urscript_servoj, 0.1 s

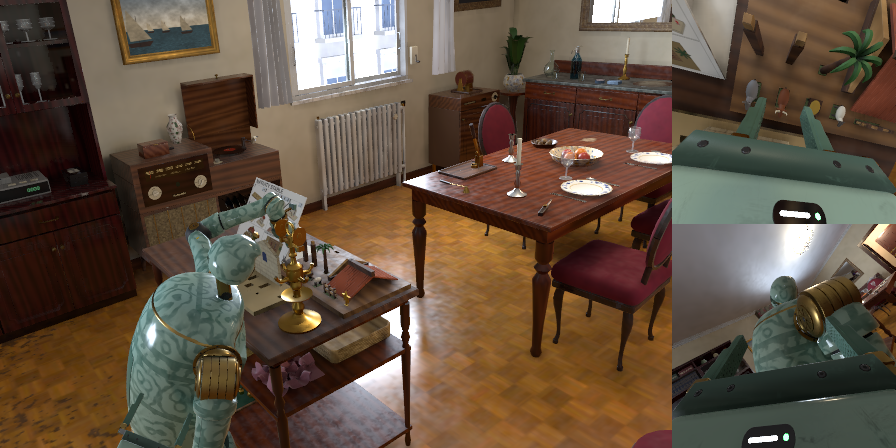R joints 11 5 132 124 -35 129 -9, 47 -318 951, 48 72 51, 84 -20 -51, 110. L joints 78 110 -39 104 -115 103 -3, 451 595 901, 31 16 -94, 47 -88 1, 49. Torso joints 78. Base. Camera 294 -1429 1814, 15 91 -38, 98 -19 -7
servoj([0.1990, 0.0928, 2.3078, 2.1682, -0.6174, 2.2469, -0.1493]) # right
rq_move(0) # right
servoj([1.3688, 1.9275, -0.6737, 1.8225, -2.0129, 1.7936, -0.0598]) # left
rq_move(142) # left
set_torso([0.078])
set_base([0.000, 0.000, 0.0000])

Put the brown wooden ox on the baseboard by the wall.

servoj([0.1978, 0.0926, 2.3083, 2.1676, -0.6154, 2.2453, -0.1492]) # right
servoj([1.4075, 1.9092, -0.7876, 1.8364, -2.0086, 1.6901, -0.0253]) # left
